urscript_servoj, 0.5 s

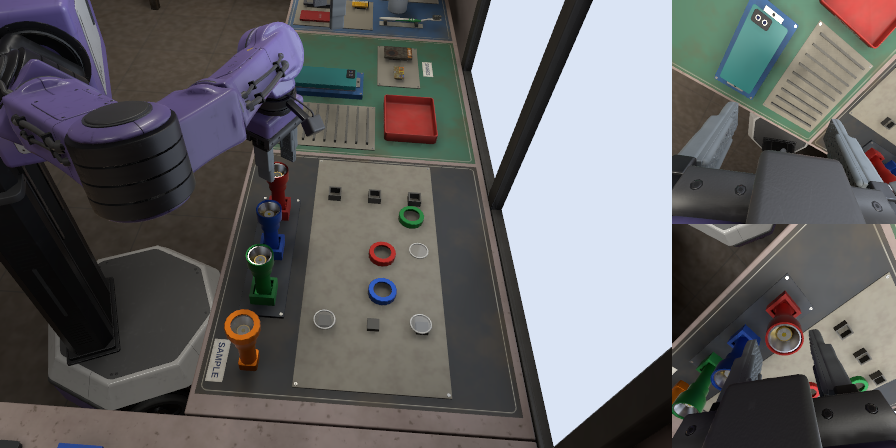R joints 135 66 44 133 74 91 85, 377 -237 134, 0 0 -100, 80 60 0, 52. L joints 137 -3 25 70 8 -83 50, 581 82 230, 0 0 -100, 0 -100 0, 94. Torso joints 682. Base. Camera 224 -873 722, 26 60 -75, 94 -35 4
servoj([2.3588, 1.1491, 0.7721, 2.3203, 1.2857, 1.5818, 1.4803]) # right
rq_move(113) # right
servoj([2.3876, -0.0488, 0.4446, 1.2164, 0.1337, -1.4492, 0.8799]) # left
rq_move(0) # left
set_torso([0.682])
set_base([0.000, 0.000, 0.0000])

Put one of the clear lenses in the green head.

servoj([2.4840, 1.3012, 0.6536, 2.1114, 1.2150, 1.7302, 1.0860]) # right
set_base([0.000, 0.000, 0.0002])
